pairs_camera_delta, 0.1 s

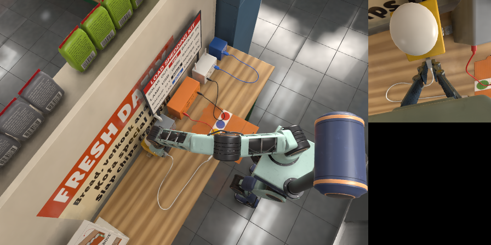R -102 157 1444, 7 36 93, 52 -81 28, 15. Base. Camera 1451, -7 -36 -93

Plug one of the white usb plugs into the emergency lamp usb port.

position x=-3 y=-7 z=+1 rotation rx=-0.6 ry=+0.4 rz=-0.1 grip=-7 | base forward=+0 left=+0 turn_left=+0.0
